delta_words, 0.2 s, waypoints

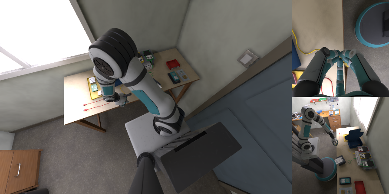R -185 785 371, 21 94 28, -57 35 -74, 10, tips 0 -14 145, 9 -3 144, 8 10 145, -9 10 145, -10 -4 144. Base. Camera 1692, 0 89 46, 100 0 0

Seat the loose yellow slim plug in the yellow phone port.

R right 11 up 14 away 15 tipnear 6 cw 9 tipleft 3 close 10t500503499i498501499m497497498r503497498l501501499 B500500500
